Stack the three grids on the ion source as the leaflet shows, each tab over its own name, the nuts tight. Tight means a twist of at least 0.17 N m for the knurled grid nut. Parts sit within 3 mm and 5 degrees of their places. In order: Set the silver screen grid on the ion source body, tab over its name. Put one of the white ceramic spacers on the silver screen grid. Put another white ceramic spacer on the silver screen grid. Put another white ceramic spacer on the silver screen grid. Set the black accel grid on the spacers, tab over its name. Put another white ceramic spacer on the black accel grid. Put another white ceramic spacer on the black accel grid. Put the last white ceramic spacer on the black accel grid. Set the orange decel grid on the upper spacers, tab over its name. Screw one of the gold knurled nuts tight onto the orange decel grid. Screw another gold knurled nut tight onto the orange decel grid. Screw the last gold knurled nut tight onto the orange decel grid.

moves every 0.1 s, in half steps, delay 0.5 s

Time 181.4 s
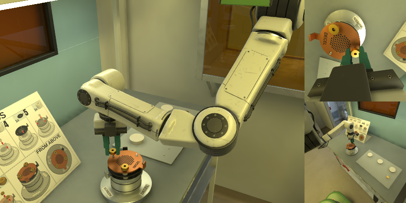C527 R470641438500600499401500490022e537590390

R501502498500546500500
R501502498500592500500e484466476
R500500500500610500500
R500500500500610500500
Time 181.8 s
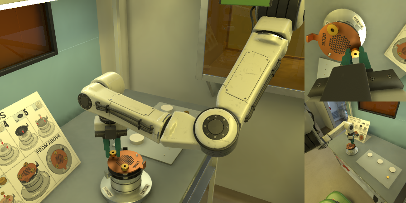C527 R470644438500600501401500490022e538591390

R502500501500612500500e479460480
R503500499498612499500
R503500499498612499500
R503500499500612500500e482462487
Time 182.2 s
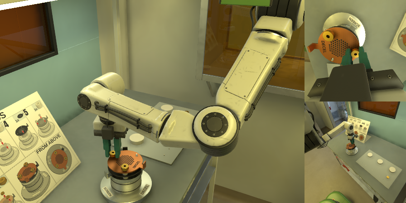C527 R470644438500600501405500532021e535586386

R503500499500612500500
R503500499497612501500
R503500499497612501500e482462491
R501500498500612500500
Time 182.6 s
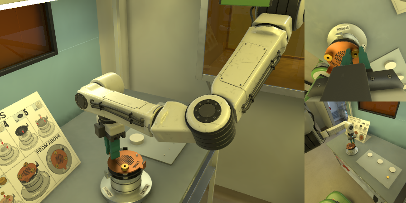C527 R470644438501600500460500592021e531578383

R502500497498610499500
R502500497497610501500e484466495
R502500497498612499500
R502500497498612499500
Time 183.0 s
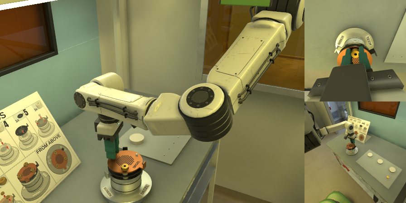C527 R470644438500600500542500591021e527570381

R502500497499612502500
R499500497499612502500e487470499
R499500497497612501500
R499500497499612502500
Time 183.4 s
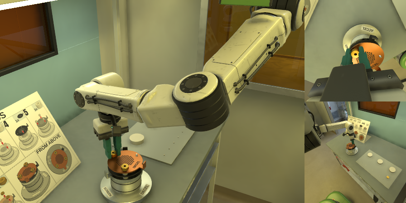C527 R470644438500600500595500531021e524563380

R499500497499612502500
R499500497499612502500e487472501
R499500497499610502500
R499500497499604502510
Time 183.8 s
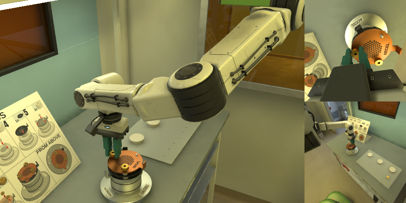C527 R470644438500600500586500450021e522558380

R498500499500574500507
R498500499500538500500
R498500499499514502500
hold
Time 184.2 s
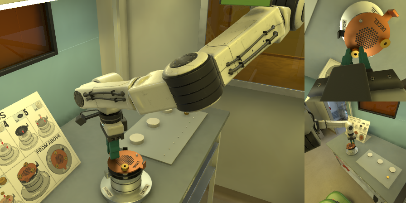C527 R470644438500600500521501402021e520553380

hold
hold
hold
R502498501500452500500
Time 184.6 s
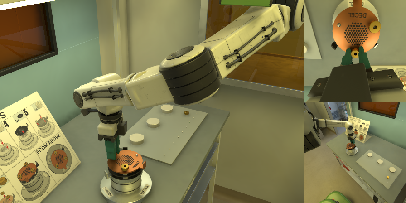C527 R470644438500600501475501403022e519552380

R502498501500406500500e506512499
R501500498500390500500
R500500500500390500500
R502500501500388500500e508516498
R502498501500388500500
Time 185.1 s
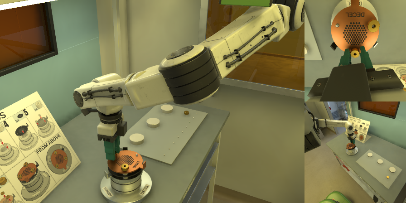C527 R470644438499600500488500401028e519553380

R500498500500388500500
R500500500500388500500
R500500500500390500500e512524500
R500498500502390501500
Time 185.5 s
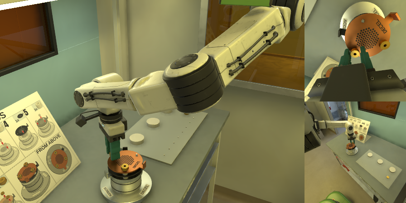C527 R470644438499600500565500424028e521556379

R500498500500388500500e513524501
R500500500500388500500
R500500500500388500500e512526503
R502500501500388500500
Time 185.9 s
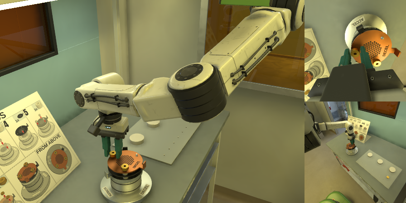C527 R470644438500600500600500497028e524562379

R500498500500390500500
R502500501500390500500e516534508
R500500500500388500500
R500500500502388501500e517534511
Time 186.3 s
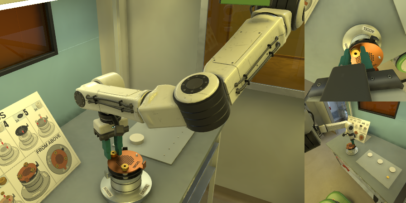C527 R470644438500600500569500572028e527568380

R500498500502388501500
R500498500500388500500
R502500501501390498500e515536517
R500500500500390500500
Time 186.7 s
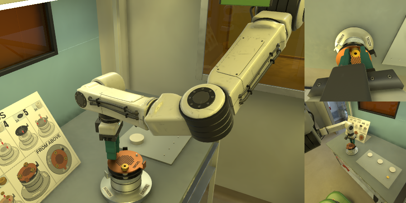C527 R470644438500600500493500600028e530575382

R500498500500388500500
R502500501500388500500e518538523
R500500500500388500500
R498500499500396500490e516534527
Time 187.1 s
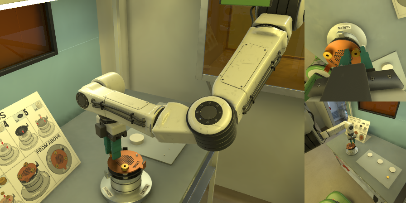C527 R470644438500600500421500562028e534583385

R500500500500428500500
R500498500499462502500
R502500501499484502500
R500500500500496500500
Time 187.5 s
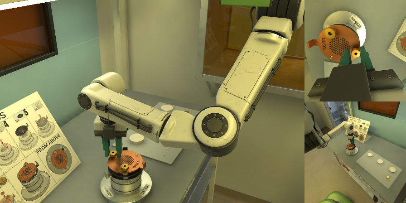C527 R470643438500600500401500483028e538592390

hold
hold
hold
hold
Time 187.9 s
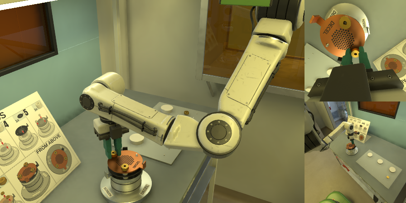C527 R470643438500600500414500449021e540595393

R500500500500546500500e492480483
R500500500500594500500
R500500500500610500500e481460469
R502500501499610502500
R502500501499612502500
R502500501498612499500e479458477
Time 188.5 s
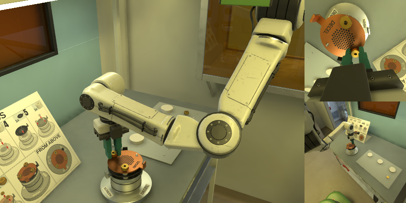C527 R470643438500600500412500452021e539594392

R502500501498612499500
R502500501498612499500
R503500499498612499500e481460486
R503500499498612499500
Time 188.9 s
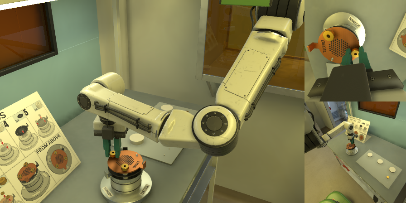C527 R470644438499600500405499531021e535586386

R503500499498612499500
R503500499498610499500e479462492
R503500499498610499500
R504500498497612501500
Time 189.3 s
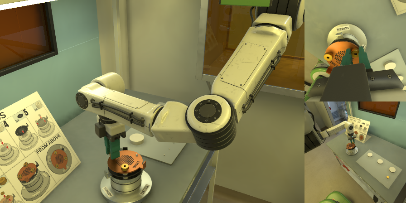C527 R469644438500600500460499592021e531577382

R504500498497612501500e485466493
R504500498498612499500
R502500497498612499500
R502500497497612501500e488472497
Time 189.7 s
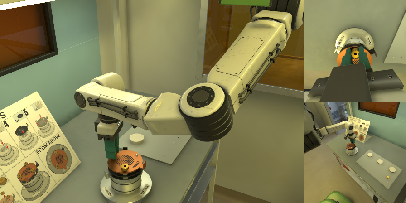C527 R469644438500600500540500591021e527569380

R502500497497612501500
R502500497497612501500e487470499
R501500498497610501500
R501500498497610501500
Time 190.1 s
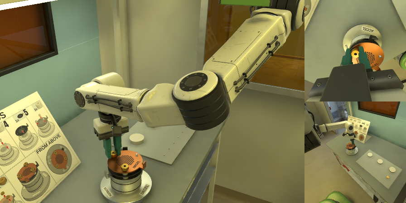C527 R470644438500600500595500531021e524563379

R499500497500612500500e490476501
R499500497500612500500
R499500497499612502500
R499500497499604502510
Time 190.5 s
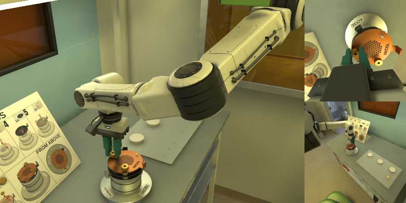C527 R470644438499600500587501450021e522557379

R500500500497568501507e491484504
R500500500497530501500
hold
R500500500500502500500
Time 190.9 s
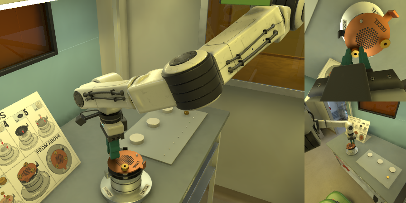C527 R470644438500600501522501402021e520553379

hold
hold
R500498500
hold
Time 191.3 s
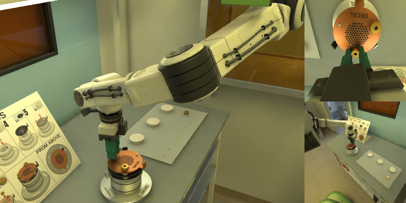C527 R470644438500600500480500402028e519551380

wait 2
R500500500500454500500
R500500500502406501500
R500500500500390500500e509516496
R500498500500390500500
R499498502500388500500
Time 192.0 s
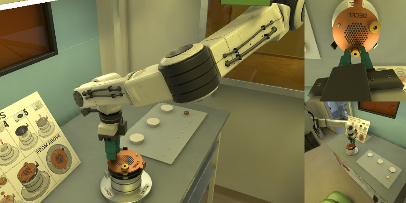C527 R470644438500600500479500402028e519551380

R500500500500388500500e510522499
R500500500500388500500
R500500500500388500500e509520501
R502500501500388500500
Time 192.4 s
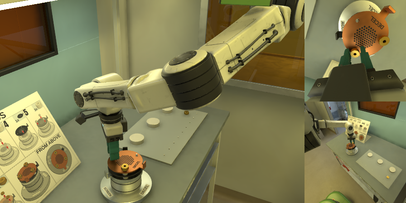C527 R470644438499600500552500414028e521555379

R500500500500390500500
R502500501500390500500e511526502
R500498500500388500500
R500498500500388500500
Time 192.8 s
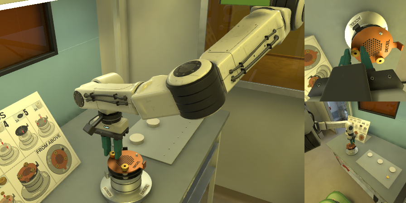C527 R470644438500600500598500481028e523560379

R500500500500388500500e516530505
R500500500500388500500
R500500500500388500500
R502500501500390500500e516532508
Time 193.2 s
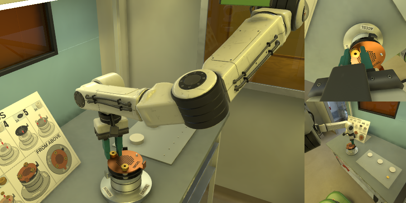C527 R470644438500600500580500560028e525566380

R500500500500390500500
R500498500500388500500e517534511
R502500501500388500500
R500500500500388500500e518536516
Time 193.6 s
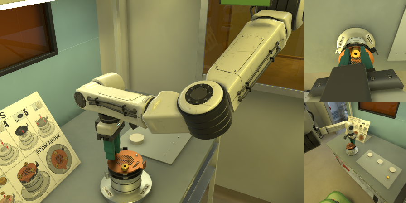C527 R470644438500600500509500600028e529573382

R500500500500388500500
R500500500500390500500e519536519
R502500501500390500500
R500498500500388500500e520538524
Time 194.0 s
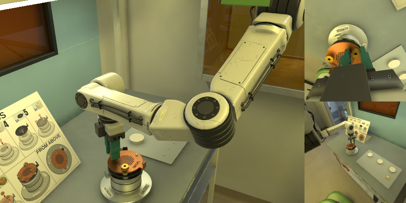C527 R470644438500600500432500574028e533581384

R500500500499394502490
R500500500499428502500
R502500501500462500500
hold
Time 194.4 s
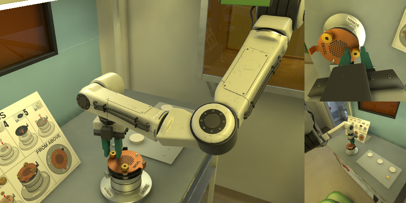C527 R470644438500600500400500500028e537589389

R500500500500496500500
hold
hold
hold
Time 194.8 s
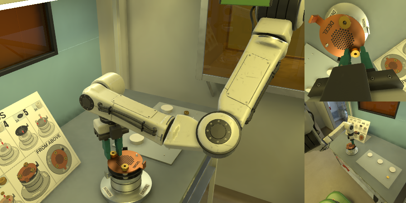C527 R470644438500600500416500446024e540595393

hold
R500500500500548500500e490478482
R500500500500594500500
R500500500500610500500e479460470
R500500500500612500500
R500500500499612502500e480458476
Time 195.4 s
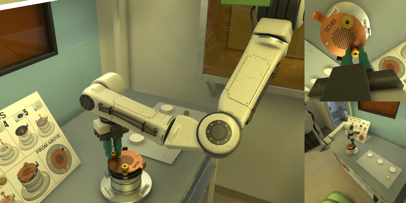C527 R470644438500600500417500445021e540595393

R500500500499612502500
R500500500498612499500
R502500501498610499500e479462484
R503500499500610500500
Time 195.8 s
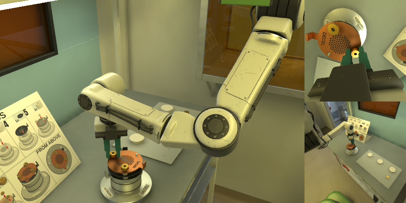C527 R470644438500600501400500507021e536587387

R503500499500612500500
R503500499498612499500e480462490
R503500499497612501500
R501500498497612501500
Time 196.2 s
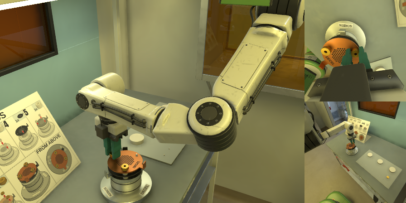C527 R470644438500600500438500579021e532579383

R501500498498612499500e483464494
R501500498498610499500
R501500498498610499500
R501500498497612501500e486470496
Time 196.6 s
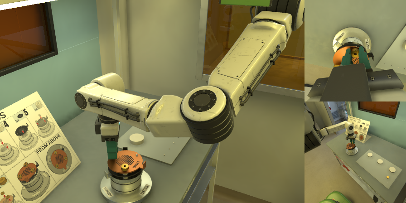C527 R470644438500600500516500599021e528571381

R501500498499612502500
R501500498500612500500
R501500498497612501500e486470500
R501500498497612501500
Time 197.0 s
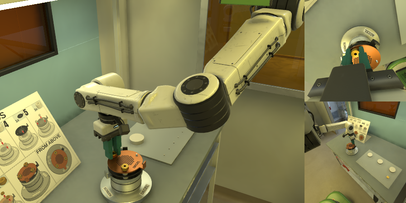C527 R470644438500600500584500554021e525565380

R501500498500612500500
R501500498500612500500e490478501
R501500498499612502500
R500500500499612502500
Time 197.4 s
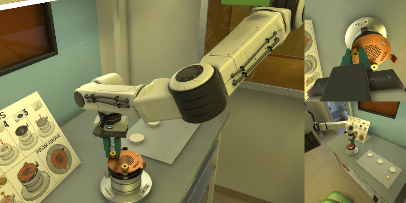C527 R470644438500600500597500474021e522559379

R500500500498604499510e488480504
R500500500498572499507
R500500500500538500500
R500500500500516500500
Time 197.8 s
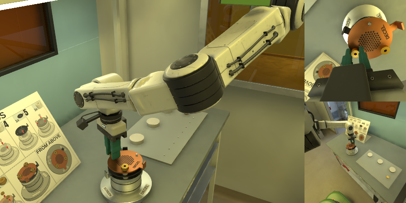C527 R470644438499600501545501411021e520554379

hold
hold
hold
hold
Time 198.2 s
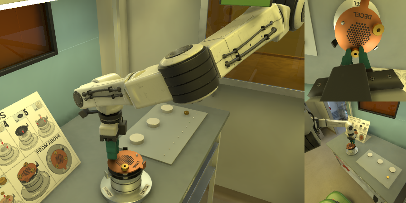C527 R470644438500600500484500401021e518551380

hold
R500498500500454500500
R500498500500408500500
R501500498500390500500e508516498
R501500498499388502500
R500500500499388502500
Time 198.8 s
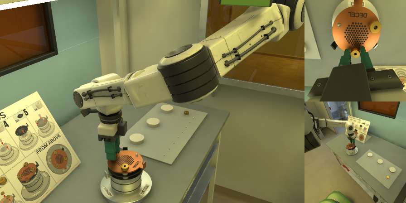C527 R470644438500600500479500402028e518551380

R500500500500388500500e507520500
R500500500500388500500
R500498500500388500500
R500498500500388500500e511524502
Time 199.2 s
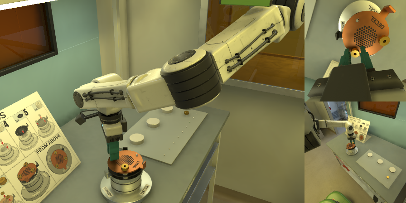C527 R470644438499600500552500414028e520555380

R500500500500390500500
R500500500500390500500e511524502
R502500501500388500500
R502500501500388500500
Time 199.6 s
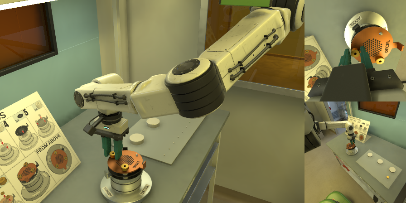C527 R470644438500600500598500481028e523560379

R500500500500388500500e514528504
R500500500500388500500
R500498500500390500500
R500500500500390500500e516532508
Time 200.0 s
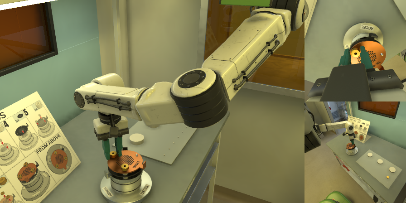C527 R470644438500600500580500560028e525566380

R500500500500388500500
R500500500500388500500e517532511
R502500501500388500500
R500500500500388500500
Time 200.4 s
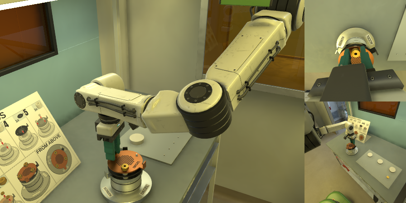C527 R470644438500600500509500600028e529573381

R500500500500390500500e518536516
R500498500500390500500
R500498500500388500500e518536521
R500500500500388500500
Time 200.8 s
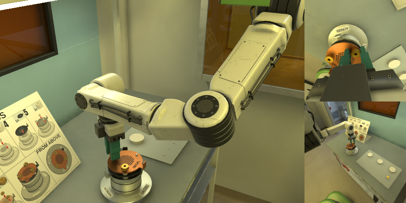C527 R470644438500600500432500574028e532580384

R500500500500396500490e518534523
R502500501500426500500
R500498500499462502500
R500498500499486502500
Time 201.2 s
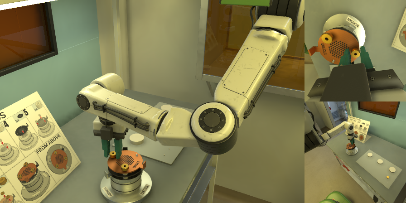C527 R470644438500600501400500499028e536588388

hold
hold
hold
hold
